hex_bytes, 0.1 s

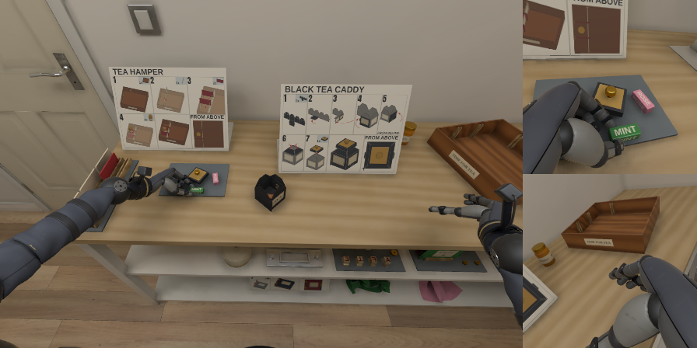R 481 496 349, -23 64 73, 95 -1 30, 94, tips 15 -8 124, 21 101 126, 4 101 126, -12 102 121, -28 101 104. L -234 616 493, 71 71 1, 2 0 -100, 6, tips 15 -32 125, 15 -61 126, 7 -43 74, -10 -40 66, -21 -39 60. Camera 639, 0 74 67, 100 0 0

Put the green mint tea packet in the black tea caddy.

80080080080080080006880080080080080080080080080080080080080080080080C7FE7F8800800800FFF7F381980F7F57E481980080080080080080080D8007F3
